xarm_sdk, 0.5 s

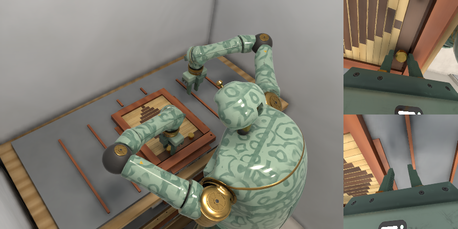R 459 -315 99, 0 1 -100, -35 -94 -1, 35. L 388 11 63, 0 -1 -100, -96 27 0, 35. Base. Camera 41 663 1137, 31 -58 -76, -85 -52 5
right.set_servo_cartesian([458.5, -315.2, 98.9, -179.7, 0.2, -20.3])
right.set_gripper_position(269)
left.set_servo_cartesian([387.5, 11.0, 62.6, -179.8, -0.3, -105.9])
left.set_gripper_position(267)
base.move(0.0, 0.0, 0.0)

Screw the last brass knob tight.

right.set_servo_cartesian([458.5, -315.2, 99.2, -179.7, 0.2, -20.3])
left.set_servo_cartesian([387.7, 11.2, 63.2, -180.2, -0.2, -42.2])
